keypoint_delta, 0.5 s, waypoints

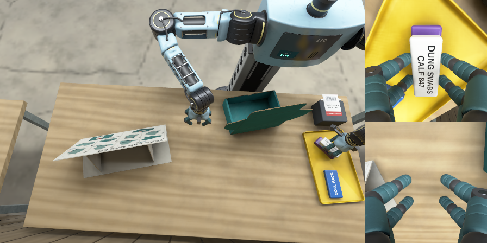R 68 927 325, 0 100 0, 100 0 -5, 39, tips 19 -28 131, 19 28 131, -19 28 131, -19 -28 131. L 703 1026 224, 0 100 0, 76 0 65, 34, tips 19 25 131, 19 -26 131, -19 -26 131, -19 25 131. Base. Camera 1857, 0 95 32, 100 0 0

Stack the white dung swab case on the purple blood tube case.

R500500499495500501504500501t500500500i500500500m500500500r500500500 L498509503503499505498500498t500502500i500498500m500498500r500502500 B500500500
